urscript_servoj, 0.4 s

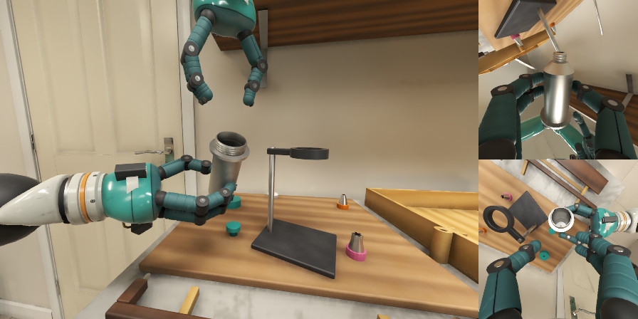R joints 116 43 -71 83 109 -103 -37, 462 -44 289, 0 -1 -100, -27 96 -1, 53, tips 0 -36 146, 12 35 147, -12 35 146. L joints 86 59 -100 111 -102 -31 61, 466 -30 155, 29 -96 1, 83 26 49, 38, tips 0 27 145, 12 -28 147, -12 -28 146. Torso joints 474. Base. Head -10 8. Camera 199 -16 226, 98 -17 -14, -17 -99 0
servoj([2.0304, 0.7444, -1.2321, 1.4468, 1.9110, -1.7892, -0.6442]) # right
rq_move(147) # right
set_thumb([0.000, -0.036, 0.146]) # right
set_index([0.012, 0.035, 0.147]) # right
set_middle([-0.012, 0.035, 0.146]) # right
servoj([1.4988, 1.0269, -1.7489, 1.9290, -1.7860, -0.5409, 1.0589]) # left
rq_move(178) # left
set_thumb([0.000, 0.027, 0.145]) # left
set_index([0.012, -0.028, 0.147]) # left
set_middle([-0.012, -0.028, 0.146]) # left
set_torso([0.474])
set_base([0.000, 0.000, 0.0000])
set_head([-0.1733, 0.1399])

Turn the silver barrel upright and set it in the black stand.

servoj([2.0298, 0.7450, -1.2317, 1.4488, 1.9105, -1.7884, -0.6432]) # right
set_thumb([0.000, -0.035, 0.146]) # right
servoj([1.5664, 1.0244, -1.7934, 1.9656, -1.7230, -0.5564, 1.5325]) # left
rq_move(207) # left
set_thumb([0.000, 0.016, 0.142]) # left
set_index([0.012, -0.017, 0.144]) # left
set_middle([-0.012, -0.018, 0.144]) # left
set_base([0.000, 0.000, -0.0001])
set_head([-0.1722, 0.1394])
